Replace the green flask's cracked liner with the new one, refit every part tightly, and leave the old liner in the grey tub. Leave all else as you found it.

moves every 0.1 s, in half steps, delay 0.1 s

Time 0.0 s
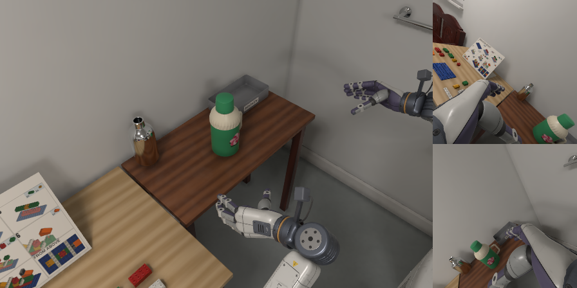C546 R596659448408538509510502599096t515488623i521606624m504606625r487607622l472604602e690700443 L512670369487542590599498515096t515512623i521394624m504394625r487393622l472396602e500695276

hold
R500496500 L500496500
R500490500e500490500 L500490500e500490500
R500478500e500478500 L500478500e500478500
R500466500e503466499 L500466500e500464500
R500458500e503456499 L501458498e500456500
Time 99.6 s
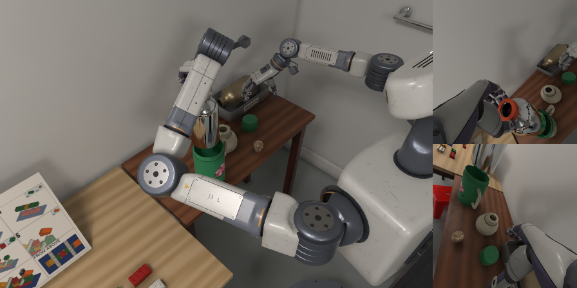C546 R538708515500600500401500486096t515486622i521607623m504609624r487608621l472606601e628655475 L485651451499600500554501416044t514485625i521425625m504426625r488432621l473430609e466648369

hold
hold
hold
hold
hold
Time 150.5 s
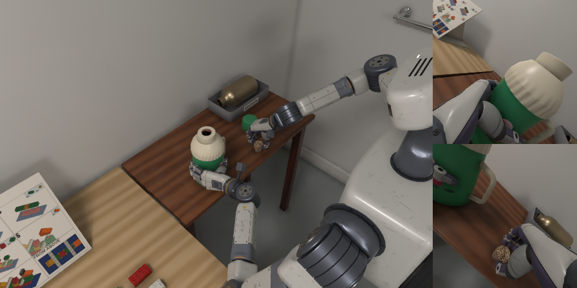C546 R535742483500600500418500558037t515520624i521571625m504573625r487573622l472571609e631662483 L487731450487525596599503513096t518513623i522391622m505392625r489393621l472398604e510726326

Rt499500500i500501500m500496500r500495500l501495500
Rm500496500r500495500l500495500
Rt500505499i500498500m499500500r500497500l499500500
R500502500t501514497i500493499m500499499l500502500
Rt501517496i500492498m500498499
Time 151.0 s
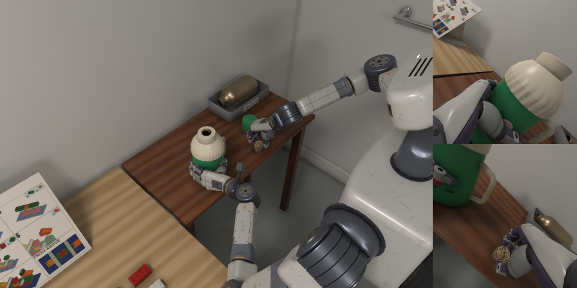C546 R535742484500600500418500558034t515520625i521571625m504569625r487565622l472565609e631662483 L487731450487525596599503513096t518513623i522391622m505392625r489393621l472398604e510726326

Rm500496499
R500490500t501514497i500491498m500495499
R500472500l500499500
R499446502
R499424502t502515497m501494498
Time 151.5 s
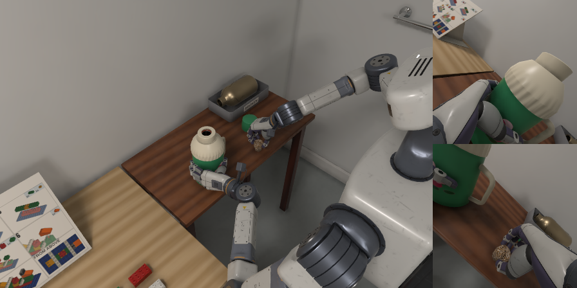C546 R535741483500600500418500558031t515524624i521570625m504570625r487565622l473567609e631661483 L487731450487525596599503513096t518513623i522391622m505392625r489393621l472398604e510726326

R498406499e512454502
R495396497i499490498e512448502
R486394492t501516496e500450500 Le500500500
R472396485e486454501
R458404473e463458501
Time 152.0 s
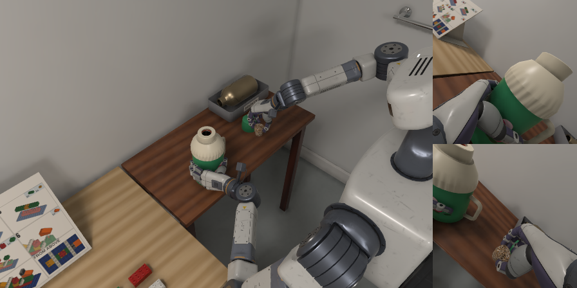C546 R534716483500600500418500558031t515524624i521570625m504570625r487565622l472566609e634650484 L487731450487525596599503513096t518513623i522391622m505392625r489393621l472398604e510726326

R444410465t502517496i499489497e444456499
R435422460
R428428456m500494498
R425434455t502518495
R424436452t502519495
